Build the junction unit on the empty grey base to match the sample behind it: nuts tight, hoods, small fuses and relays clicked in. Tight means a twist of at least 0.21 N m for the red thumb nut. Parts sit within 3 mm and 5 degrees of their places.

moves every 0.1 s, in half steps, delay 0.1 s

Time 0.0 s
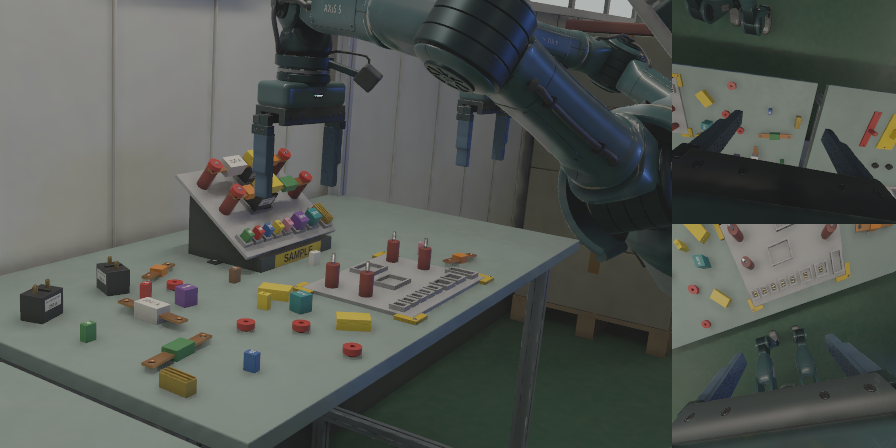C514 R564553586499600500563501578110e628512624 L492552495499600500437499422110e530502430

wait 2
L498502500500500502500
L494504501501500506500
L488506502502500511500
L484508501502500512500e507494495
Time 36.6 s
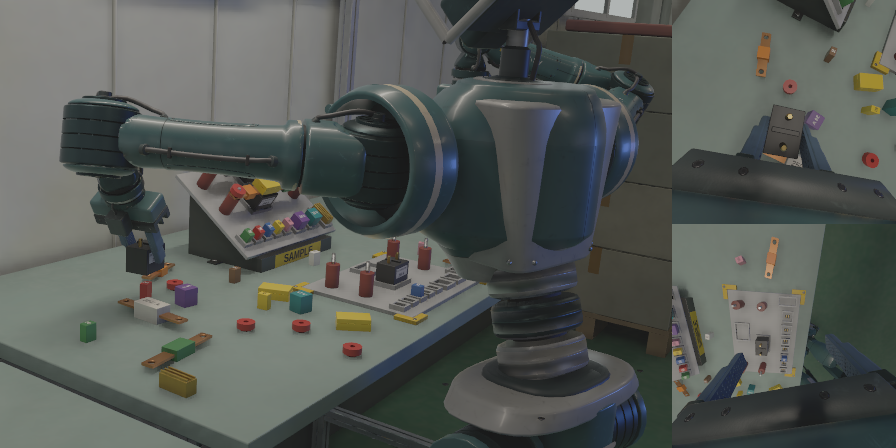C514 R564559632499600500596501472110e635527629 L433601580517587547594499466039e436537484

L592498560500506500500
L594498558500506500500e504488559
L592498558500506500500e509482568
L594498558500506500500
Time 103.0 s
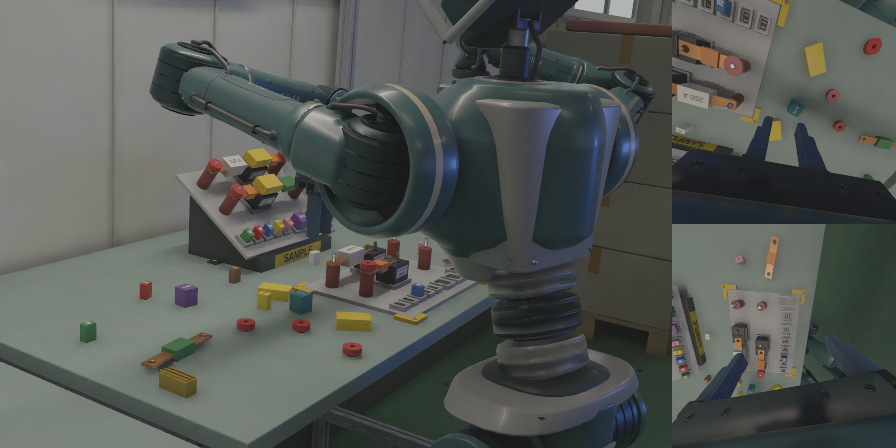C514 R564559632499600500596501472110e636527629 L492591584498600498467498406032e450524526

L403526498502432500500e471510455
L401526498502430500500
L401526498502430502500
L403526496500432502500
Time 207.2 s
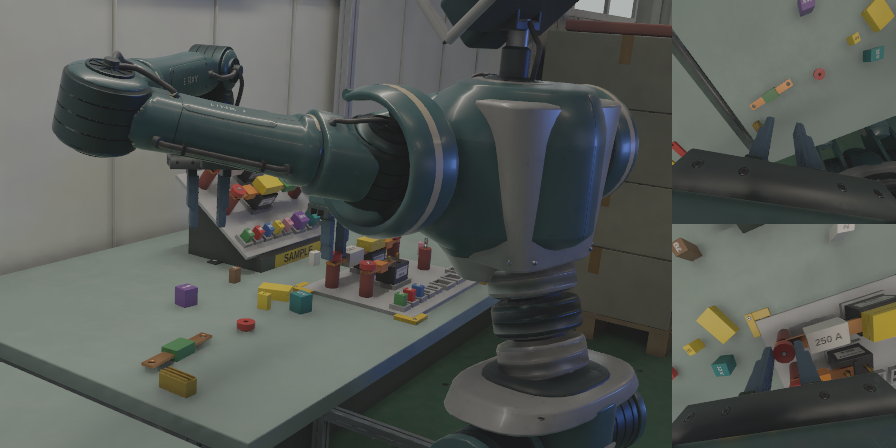C514 R506605609500600499577501564029e574532636 L459574529500600499595500530028e443527457

R500500498500610498500
R500500498500610498500e496488497
R500500498500610498500
R498500498500610498500
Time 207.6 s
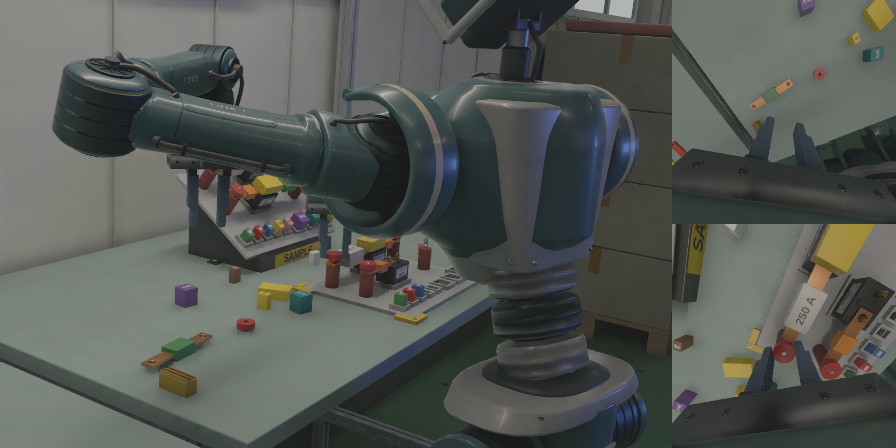C514 R506605609500600500600500497029e574531636 L459574529500600499595500530028e443527457

R498500498500610500500
R498498498500612500500
R498498498500612500500
R498498498500610500500e496490497
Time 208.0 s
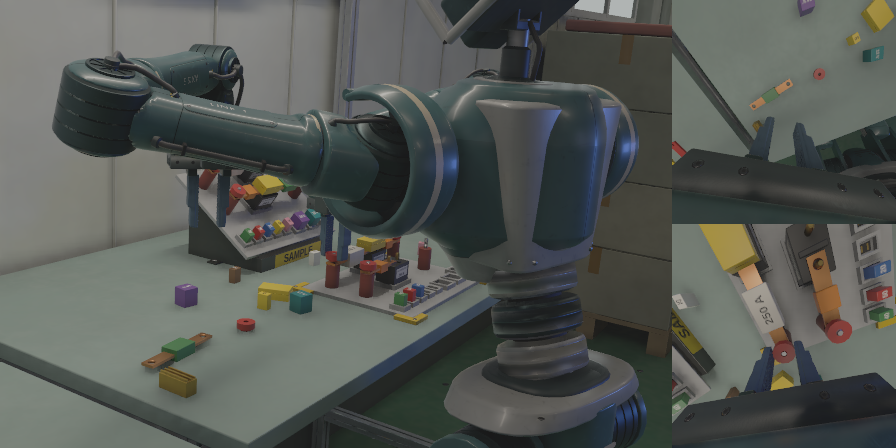C514 R506605609500600500566500425029e573530635 L459574529500600499595500530028e443527457

R498498498500610500500
R498498500500612500500
R498498500500610500500e493488495
R498498500500612498500
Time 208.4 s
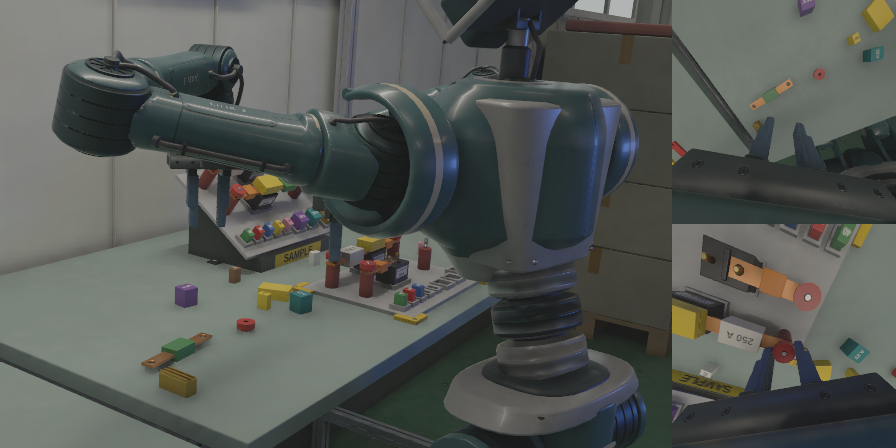C514 R506605609500600500490500400029e573529635 L459574529500600499595500530028e443527457

R498498500500612498500
R498498500502612500500
R498498500502610500500
R498498500502612498500
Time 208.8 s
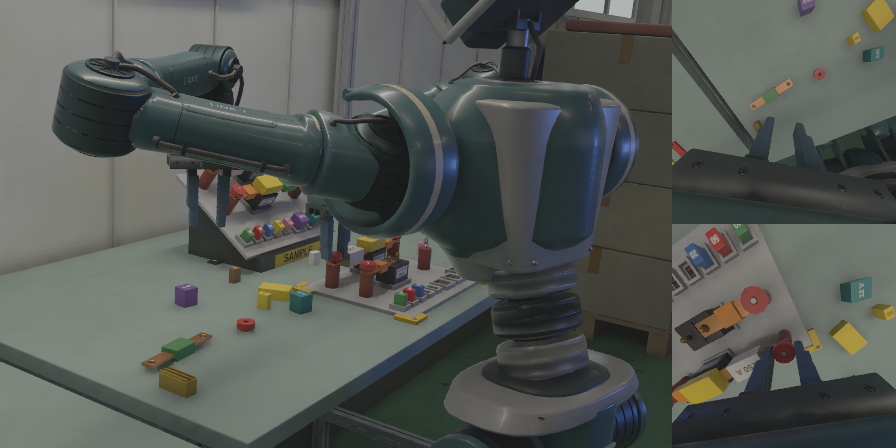C514 R506605609500600499415500448029e573526634 L459574529500600499595500530028e443527457

R500498502502612498500e495484495
R500498502500612498500
R500498502500612498500
R500498500500612498500
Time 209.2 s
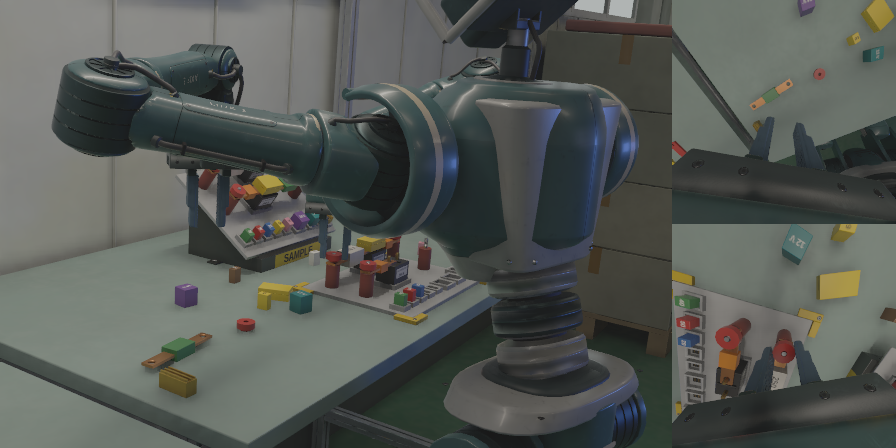C514 R506605609500600499404500527029e572524634 L459574529500600499595500530028e443526457

R500498500500604498500e493482493
R500498500500566498500
R500498500500524498500
hold
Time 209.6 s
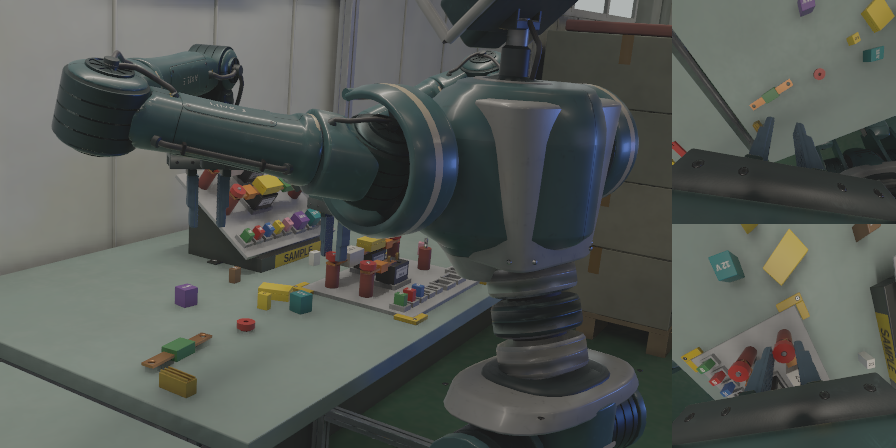C514 R506605609500600499435500576029e571522633 L459574529500600499595500530028e443527457

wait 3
R502498500
R502496500
hold
hold
R502496500500500500510
R502496500500500500508
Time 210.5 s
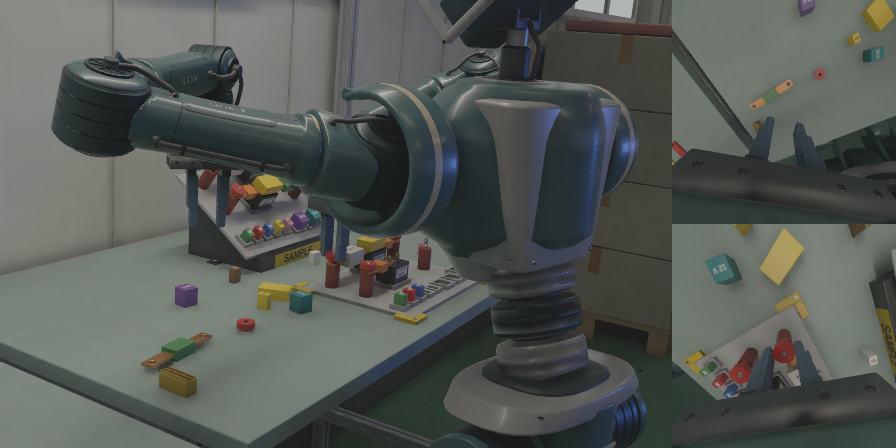C514 R506605609500600500436500577029e571522633 L459574529501600499595500530028e443526457

hold
hold
R500502500500476500500
R500500500500432500500
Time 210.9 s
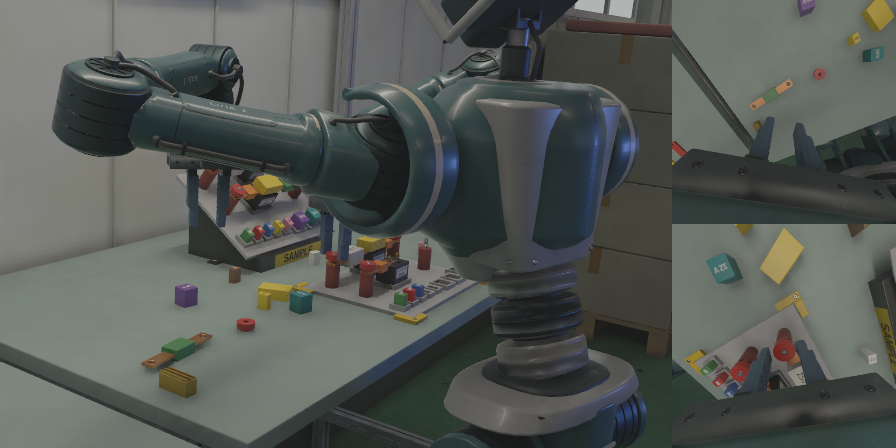C514 R506605609500600500435500576037e571522633 L459574529500600499595500530028e443527457

R500500500500400500500
R500502500500392500500
R500500500498390500500
R500500500498388500500
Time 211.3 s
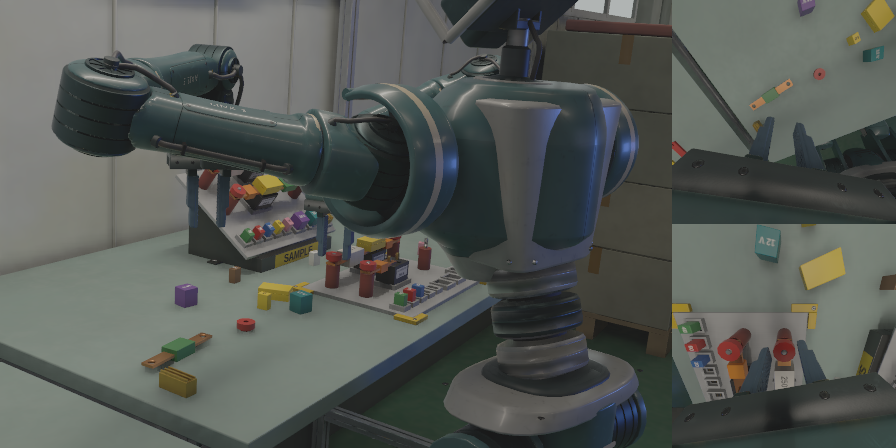C514 R506605609500600500401500515037e572525634 L459574529500600499595500530028e443527457

R500500500500388500500
R500500500500388502500e500502500
R500500500500388502500
R500500500500388500500
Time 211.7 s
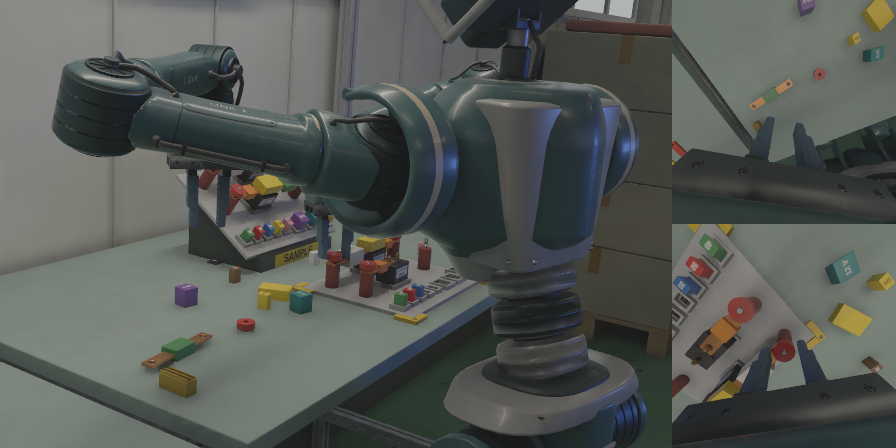C514 R506605609500600500422500437037e573526634 L459574529500600499595500530028e443527457

R500500500500388500500
R498500500500390500500
R500500500500390500500
R500500500498390502500
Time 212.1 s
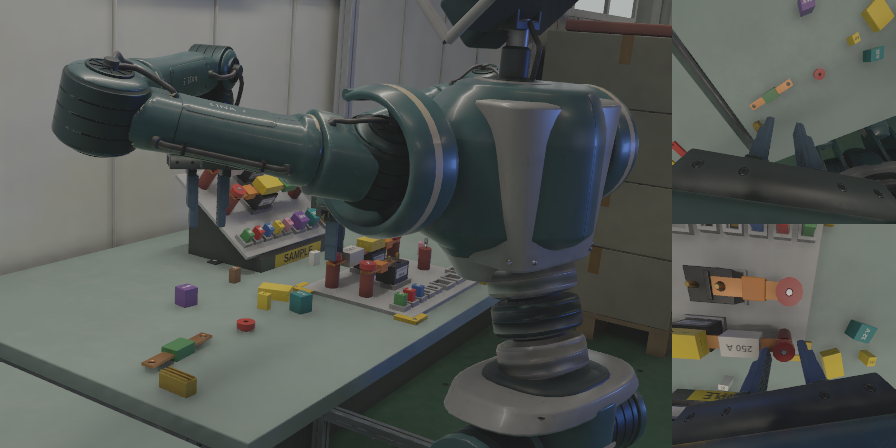C514 R506605609500600500493500400037e573529635 L459574529500600499595500530028e443527457

R500500500498390502500e506506503
R500500500500390500500
R500500500500388500500
R500500500500390500500
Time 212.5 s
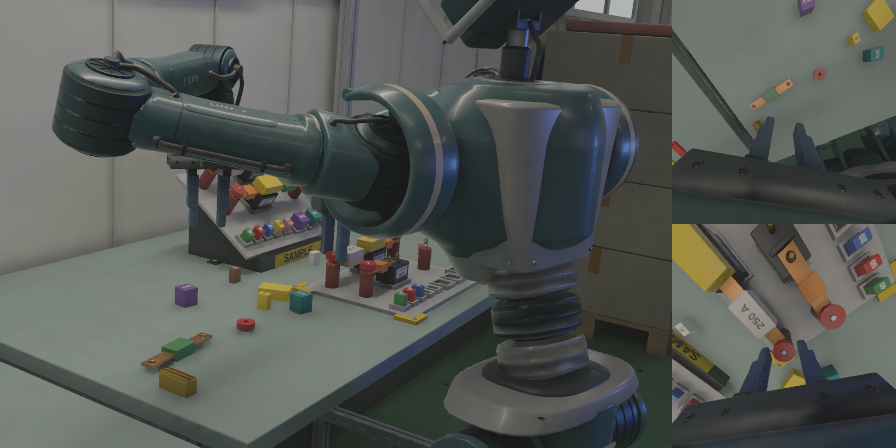C514 R506605609500600500568500427037e574530635 L459574529500600499595500530028e443527457

R500500500500390502500e500502500
R500500500500390500500
R500500500500388500500
R500500500498388500500
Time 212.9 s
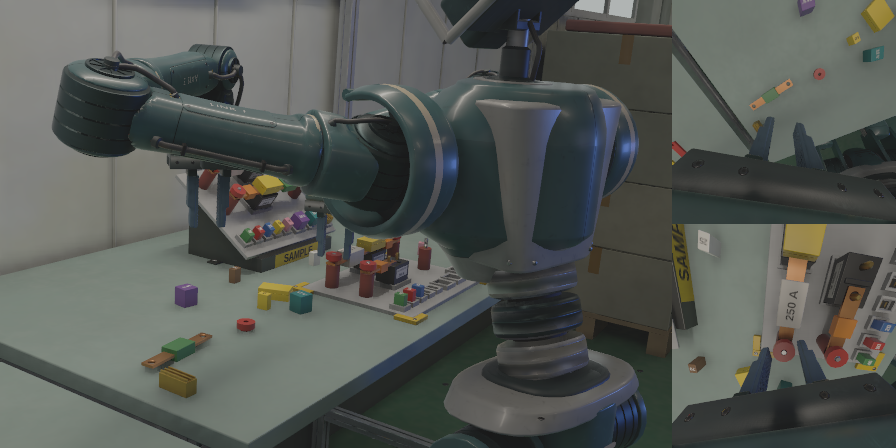C514 R506605609500600500600500490037e574531636 L459574529500600499595500530028e443527457

R500500500498390500500
R500500500500390500500e498502500
R500500500500390502500
R500500500500390502500
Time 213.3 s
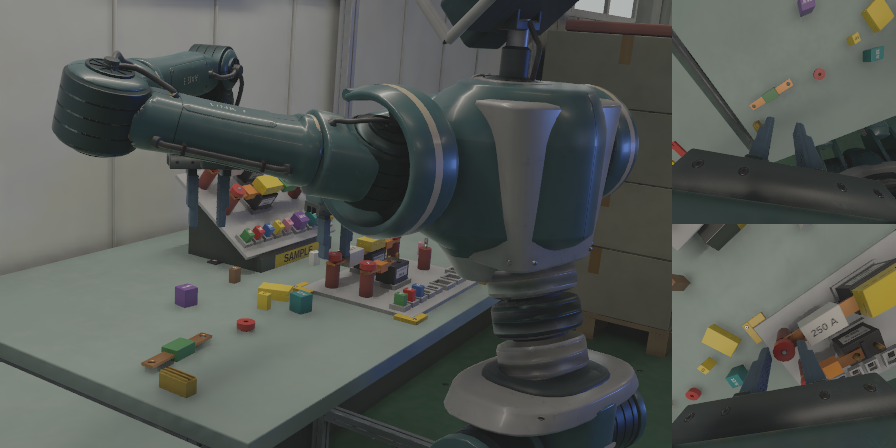C514 R506605609500600499575500567037e574533636 L459574529500600499595500530028e443527457

R500502500500390500500
R500500500500388500500
R500498500500412500500e500500500
R500500500500458500500
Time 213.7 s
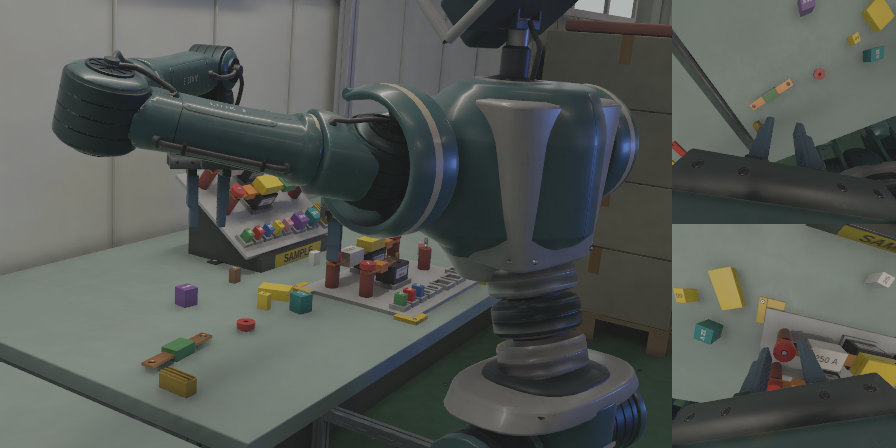C514 R506605609500600499494501600037e574534636 L459574529500600499595500530028e443527457

hold
hold
R500500500500502500463
hold
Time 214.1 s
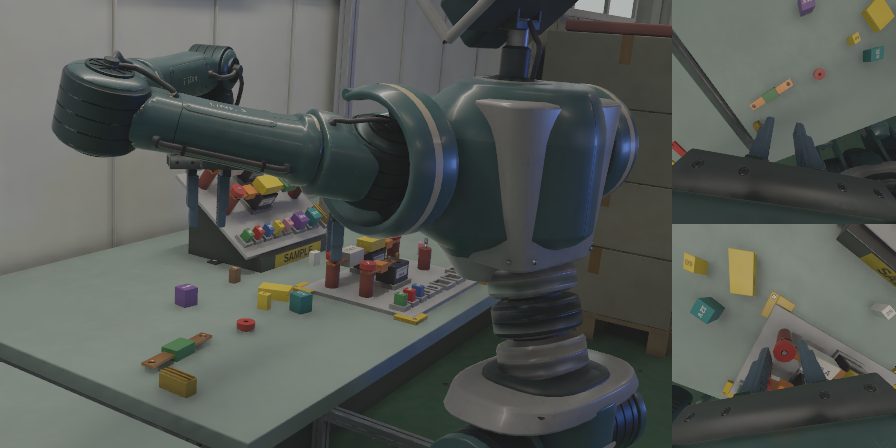C514 R506605609500600499483501599037e574534636 L459574529500600499595500530028e443527457

R500500500500500500500
hold
hold
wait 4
R500500500500546500500
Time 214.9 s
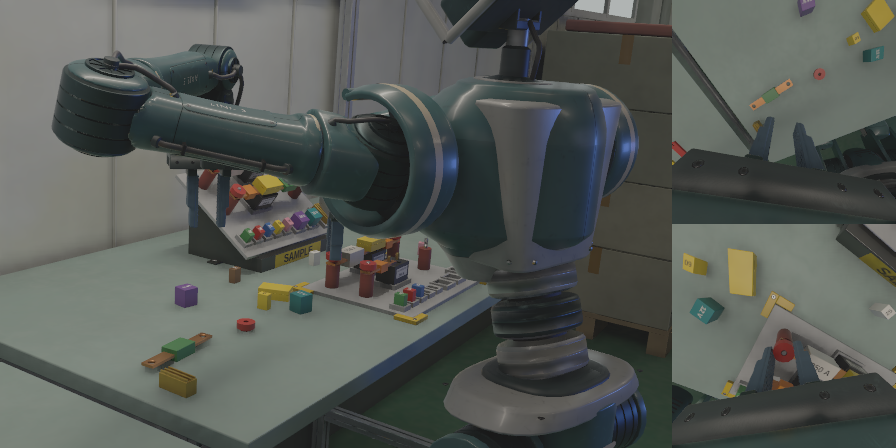C514 R506605609500600499483501599027e574534636 L459574529500600499595500530028e443527457

R500500500500592500500
R500500500500608498500e496490497
R500500500500610498500
R500500500500610498500
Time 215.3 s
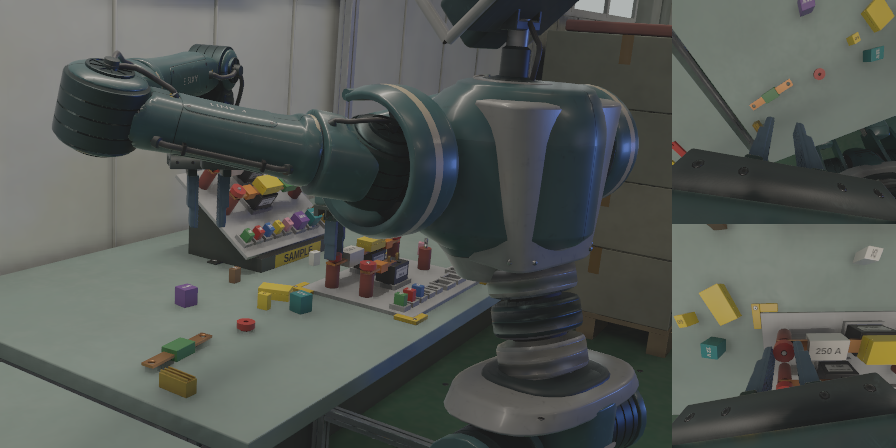C514 R506605609500600499554501584027e574533636 L459574529500600499595500530028e443527457

R500500498500612498500
R500500498500612498500
R500500498500610498500e496488497
R500500498500612498500
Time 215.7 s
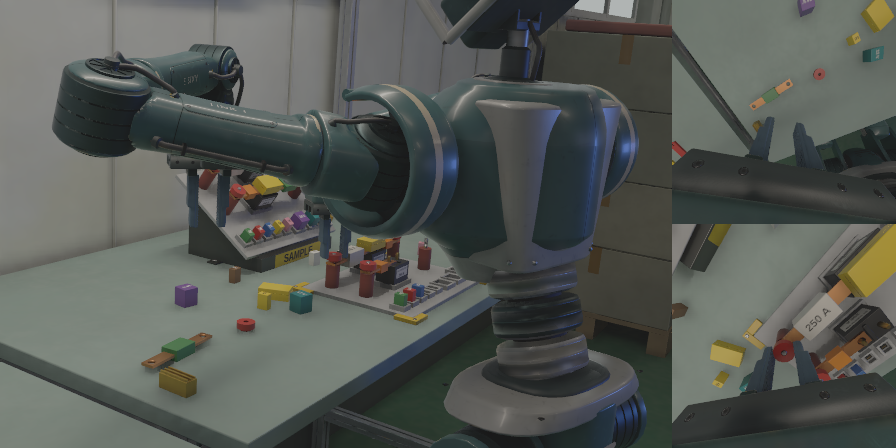C514 R506605609499600499598501518027e574532636 L459574529500600499595500530028e443527457

R500498498500612498500
R500498498500610498500
R500498498500612498500
R498498498500612498500e494492497
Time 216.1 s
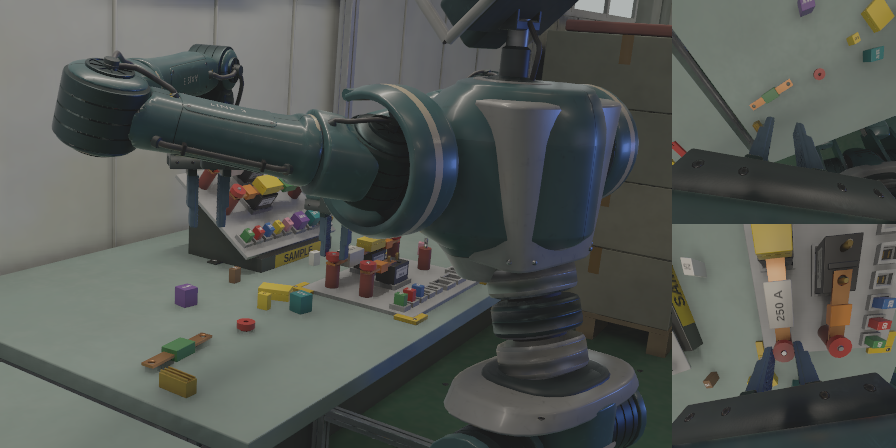C514 R506605609499600499580500440027e574531636 L459574529500600499595500530028e443527457

R498498500500612498500
R498498500500612498500
R498498500500612500500e498488498
R498498500500612500500
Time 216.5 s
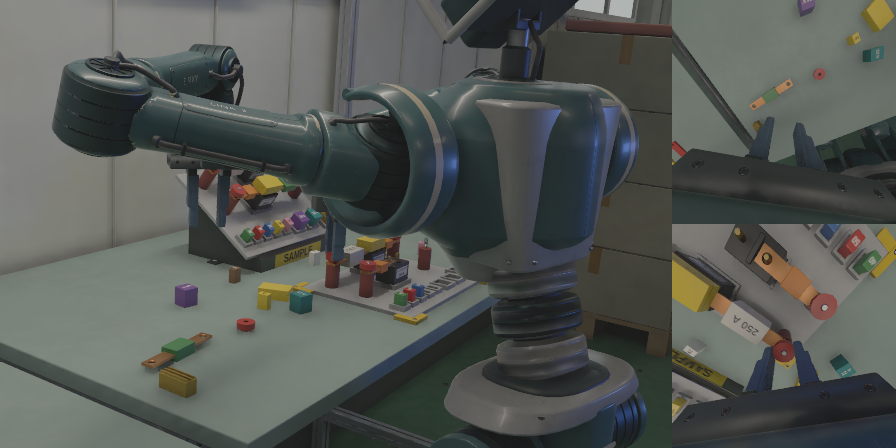C514 R506605609500600500520500402027e573530635 L459574529500600499595500530028e443527457

R498498500500610500500
R498498500500610500500
R498498500500612500500e495486495
R498498500500612498500
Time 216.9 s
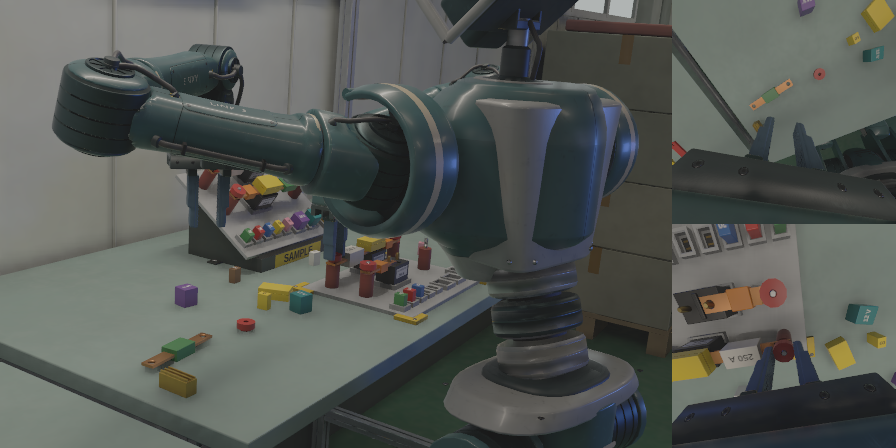C514 R506605609500600499434499425027e573527635 L460574529500600499595500530028e443527457

R500498500500610498500
R500498502502612498500
R500498502502612498500
R500498502500612498500e497484495
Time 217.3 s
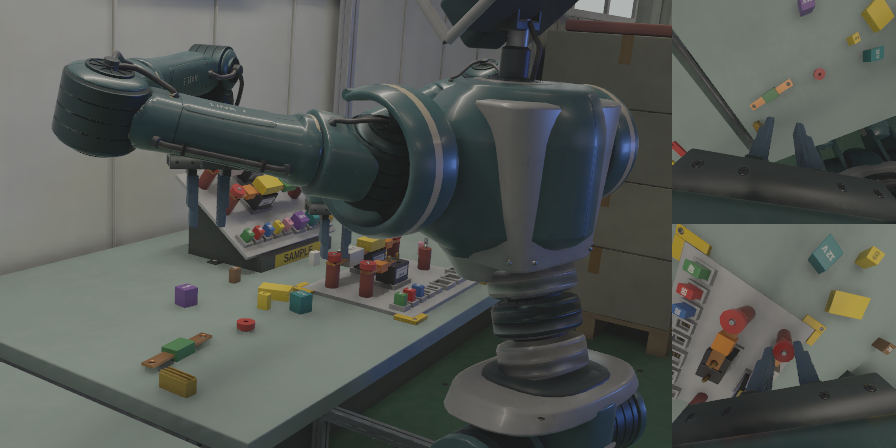C514 R506605609499600499400499497027e572525634 L459574529500600499595500530028e443527457

R500498502500610498500
R500498500500612498500
R500498500500604498500
R502498500500564498500
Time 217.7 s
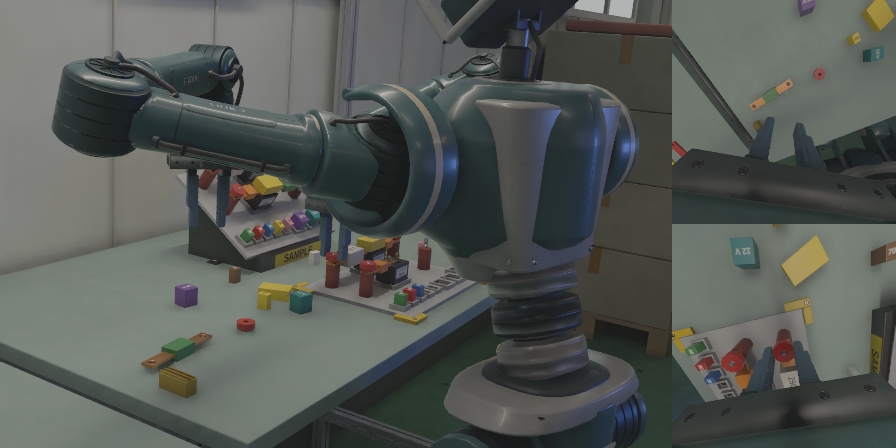C514 R506605609499600499428500570027e572523633 L459574529500600499595500530028e443527457

R502498500500524498500
hold
hold
R502498500500500498510
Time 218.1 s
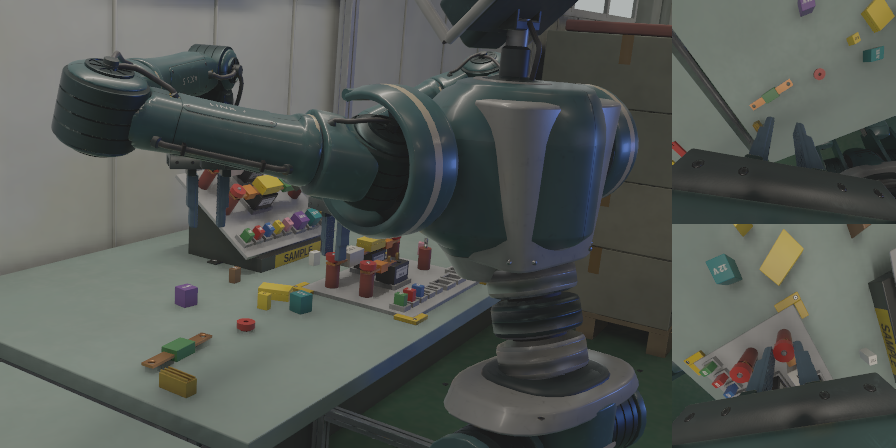C514 R506605609499600499436500577027e572522633 L459574529500600499595500530028e443527457

hold
R500498500
hold
R500500500500492500500
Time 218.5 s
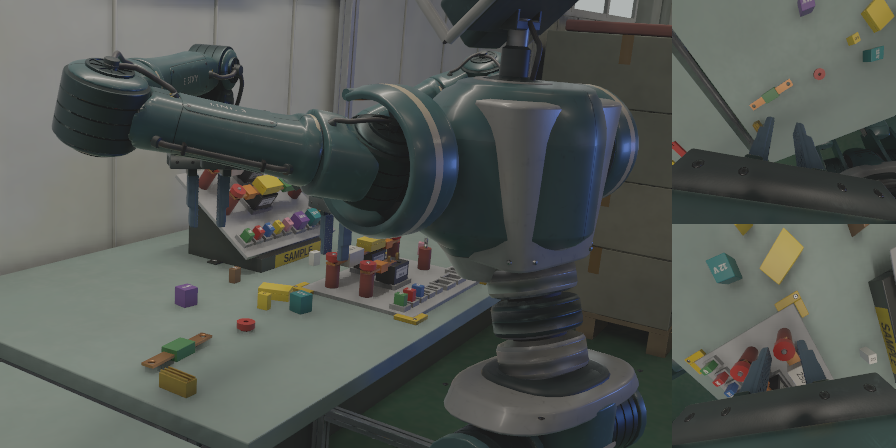C514 R506605609500600500436500577037e571522633 L459574529500600499595500530028e443527457

R500500500500458500500
R500500500500420500500
R500502500500402500500
R500500500500398500500e502506502
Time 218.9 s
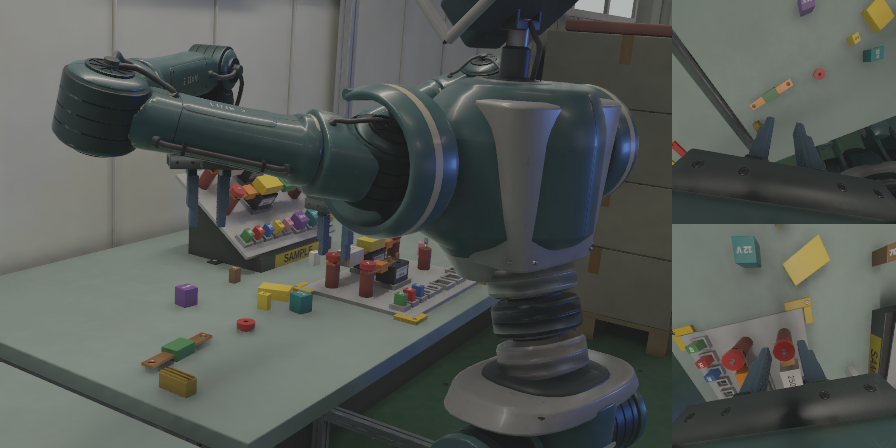C514 R506605609500600500412500547037e572523633 L459574529500600499595500530028e443527457

R500500500500396500500
R500500500500396502500
R500502500500398502500
R500500500500398500500
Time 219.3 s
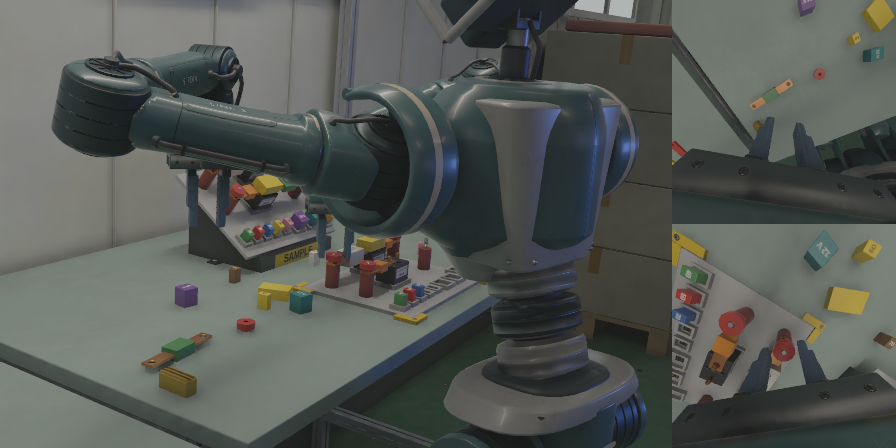C514 R506605609499600500407499464037e573526634 L459574529500600499595500530028e443527457

R500500500502396500500e498504500
R498500500500398502500
R498500500500398502500
R500500500500398500500
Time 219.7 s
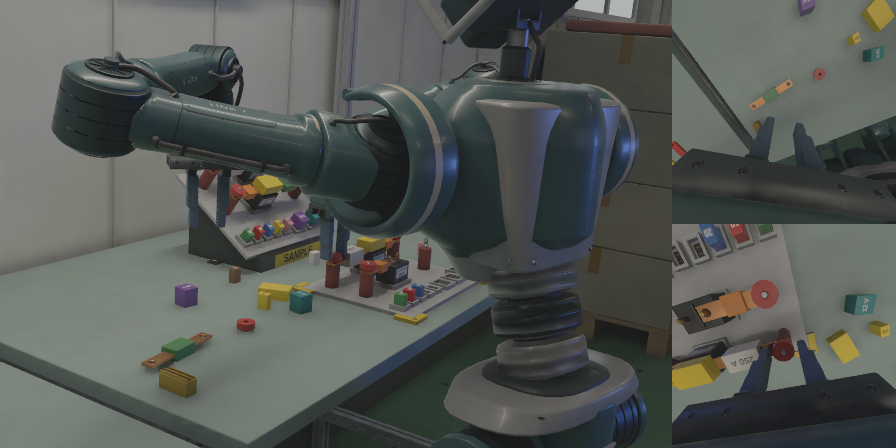C514 R506605609499600500449499414037e573527635 L459574529500600499595500530028e443527457

R500500500500398500500
R500500500500396500500e504506503
R500500500500398502500
R500500500500398502500
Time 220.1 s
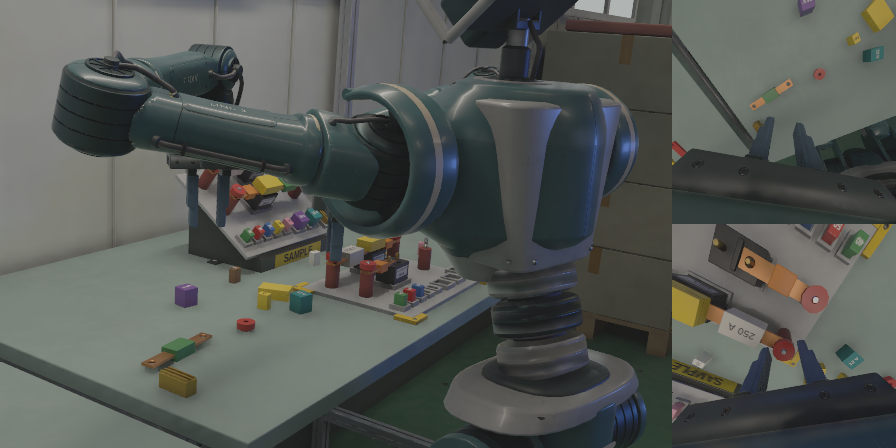C514 R506605609498600499532500405037e574529635 L459574529500600499595500530028e443526457

R500500500500398500500
R500500500502396500500e500500500
R500500500500396500500
R500500500500396500500
